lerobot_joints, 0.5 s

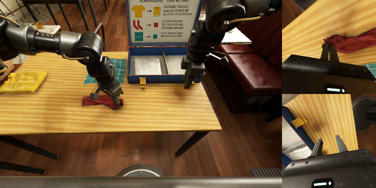R joints 122 26 -119 112 -66 22 93, 491 -198 173, 0 1 -100, -99 16 1, 43. L joints 101 23 -109 112 -65 8 139, 463 122 61, -7 -14 -99, 62 77 -15, 6. Torso joints 647. Base. Head 0 52. Camera 125 0 556, 61 0 -79, 0 -100 0
{"right_j1.pos": 122.3, "right_j2.pos": 25.8, "right_j3.pos": -119.1, "right_j4.pos": 112.0, "right_j5.pos": -66.1, "right_j6.pos": 21.9, "right_j7.pos": 92.8, "right_grip.pos": 39, "left_j1.pos": 100.6, "left_j2.pos": 23.2, "left_j3.pos": -108.7, "left_j4.pos": 111.6, "left_j5.pos": -65.0, "left_j6.pos": 7.9, "left_j7.pos": 139.3, "left_grip.pos": 5, "t1.pos": 647.5, "forward.pos": 0.0, "left.pos": 0.0, "turn_left.pos": 0.0, "pan.pos": 0.1, "tilt.pos": 52.1}

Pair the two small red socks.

{"right_j1.pos": 122.4, "right_j2.pos": 25.8, "right_j3.pos": -119.0, "right_j4.pos": 112.0, "right_j5.pos": -66.1, "right_j6.pos": 22.0, "right_j7.pos": 92.7, "right_grip.pos": 39, "left_j1.pos": 98.1, "left_j2.pos": 32.7, "left_j3.pos": -107.4, "left_j4.pos": 106.7, "left_j5.pos": -58.9, "left_j6.pos": 16.5, "left_j7.pos": 133.4, "left_grip.pos": 4, "t1.pos": 646.4, "forward.pos": 0.0, "left.pos": 0.0, "turn_left.pos": 0.0, "pan.pos": 0.1, "tilt.pos": 52.1}
